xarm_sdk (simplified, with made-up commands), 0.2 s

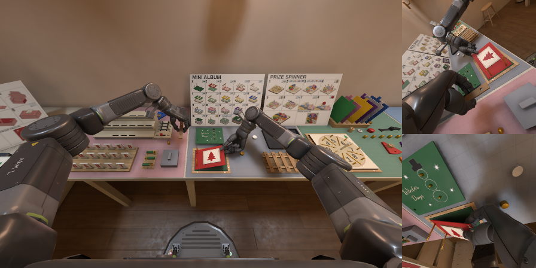R 468 -107 55, -51 83 -22, -3 -27 -96, 4, tips 15 38 125, 24 57 125, 7 57 126, -10 43 56, -22 42 51. L 550 101 116, 0 -1 -100, 0 100 -1, 14, tips 16 -32 124, 24 -62 126, 7 -61 125, -10 -42 61, -22 -40 55. Base. Head 0 47. Camera 85 0 606, 66 0 -75, 0 -100 0
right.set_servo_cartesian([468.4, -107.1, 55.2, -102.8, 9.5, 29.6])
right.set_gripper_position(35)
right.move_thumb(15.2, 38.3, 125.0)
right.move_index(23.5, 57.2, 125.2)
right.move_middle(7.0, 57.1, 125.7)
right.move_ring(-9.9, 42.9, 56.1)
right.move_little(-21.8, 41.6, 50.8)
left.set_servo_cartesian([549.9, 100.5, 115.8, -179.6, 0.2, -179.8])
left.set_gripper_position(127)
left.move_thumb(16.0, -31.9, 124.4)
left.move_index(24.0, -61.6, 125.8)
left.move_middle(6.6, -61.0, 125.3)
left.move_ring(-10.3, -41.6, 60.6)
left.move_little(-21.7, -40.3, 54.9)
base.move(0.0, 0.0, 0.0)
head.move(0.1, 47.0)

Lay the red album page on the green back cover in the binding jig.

right.set_gripper_position(99)
right.move_thumb(15.3, 33.8, 125.0)
right.move_index(23.5, 60.2, 125.1)
right.move_middle(6.9, 60.1, 125.6)
right.move_ring(-9.9, 40.9, 62.1)
right.move_little(-21.8, 40.6, 53.8)
left.set_servo_cartesian([549.9, 100.6, 116.0, -179.7, 0.2, -179.8])
left.set_gripper_position(5)
left.move_thumb(16.0, -35.9, 123.4)
left.move_index(23.2, -58.5, 124.7)
left.move_middle(6.5, -58.2, 124.1)
left.move_ring(-10.3, -41.6, 59.6)
left.move_little(-21.2, -40.4, 54.8)
